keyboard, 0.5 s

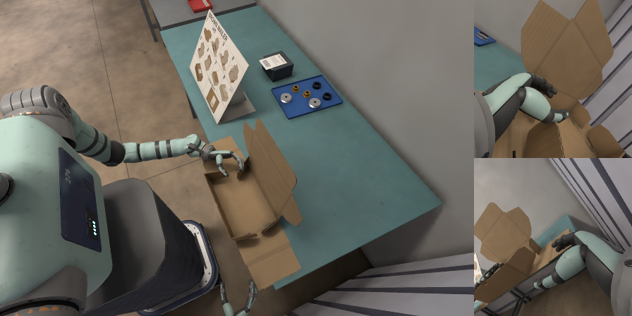R -22 780 11, -7 0 100, 100 -1 7, 72, tips 12 -3 104, 18 82 105, 3 82 105. L -34 725 362, 41 3 -91, -91 9 -40, 39, tips 17 -15 104, 18 -67 105, 5 -68 105. Base. Camera 1589, -2 87 50, 100 3 0

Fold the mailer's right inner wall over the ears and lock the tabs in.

R> d27 f32 w5 x18 thumb 0 3 0 index 0 -3 0 middle 0 -3 0 L> z3
